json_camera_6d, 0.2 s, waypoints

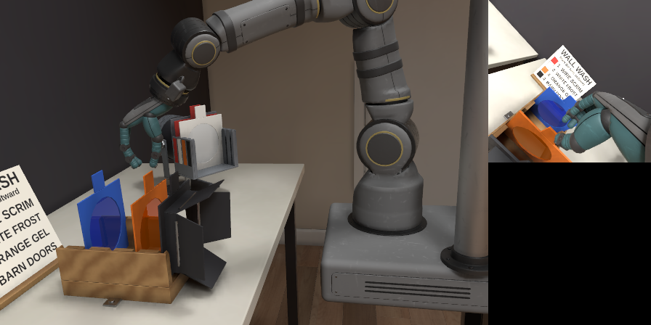R -170 -2 775, 6 96 26, -97 0 24, 19, tips 13 23 105, 18 55 106, 4 55 105. Base. Camera 413, -6 -96 -26
{"arm": {"position": [-0.170, -0.002, 0.775], "rotation": [-0.234, 0.269, -0.934, -0.970, -0.004, 0.242], "gripper": 0.019, "thumb": [0.013, 0.023, 0.105], "index": [0.018, 0.055, 0.106], "middle": [0.004, 0.055, 0.105]}, "base": [0.000, 0.000, 0.000]}

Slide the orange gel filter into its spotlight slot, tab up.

{"arm": {"position": [-0.169, 0.004, 0.777], "rotation": [-0.226, 0.262, -0.938, -0.972, 0.000, 0.234], "gripper": 0.011, "thumb": [0.013, 0.028, 0.105], "index": [0.018, 0.049, 0.106], "middle": [0.004, 0.051, 0.105]}, "base": [0.000, 0.000, 0.000]}
